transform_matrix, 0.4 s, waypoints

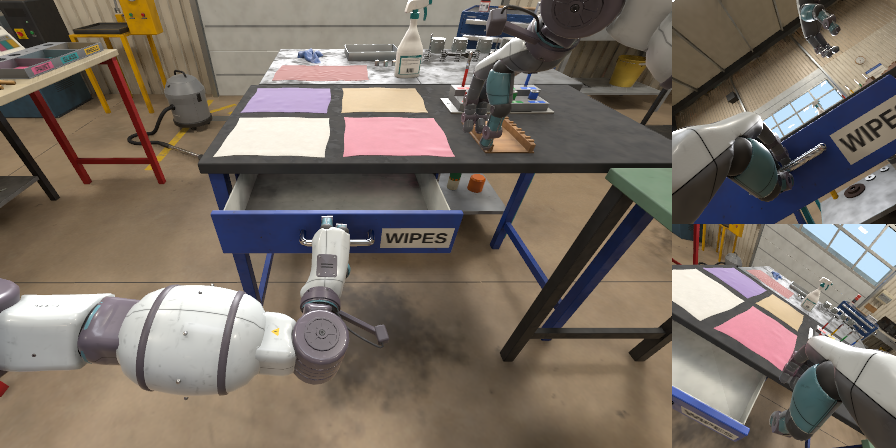R 820 -267 995, 0 1 -100, 100 -1 0, 50, tips 21 23 153, 30 93 155, 6 94 155. L 747 2 776, 83 -1 -56, -56 0 -83, 7, tips 22 -45 153, 30 -72 154, 6 -73 154. Base. Head 0 40. Camera 264 0 1236, 77 0 -64, 0 -100 0
right matrix: 0.006 1.000 -0.002 0.820 1.000 -0.006 0.007 -0.267 0.007 -0.002 -1.000 0.995; gripper: 0.050; thumb: 0.021 0.023 0.153; index: 0.030 0.093 0.155; middle: 0.006 0.094 0.155
left matrix: -0.012 -0.556 0.831 0.747 -1.000 0.004 -0.012 0.002 0.003 -0.831 -0.556 0.776; gripper: 0.007; thumb: 0.022 -0.045 0.153; index: 0.030 -0.072 0.154; middle: 0.006 -0.073 0.154
base: 0.000 0.000 0.000
head: 0.000 0.699

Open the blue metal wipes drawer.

right matrix: 0.006 1.000 -0.002 0.819 1.000 -0.006 0.007 -0.267 0.007 -0.002 -1.000 0.995; thumb: 0.021 0.024 0.153; middle: 0.006 0.093 0.154
left matrix: -0.010 -0.556 0.831 0.708 -1.000 0.004 -0.009 0.003 0.002 -0.831 -0.556 0.777; gripper: 0.000; thumb: 0.025 -0.072 0.142; index: 0.029 -0.053 0.147; middle: 0.007 -0.064 0.150
head: -0.002 0.699
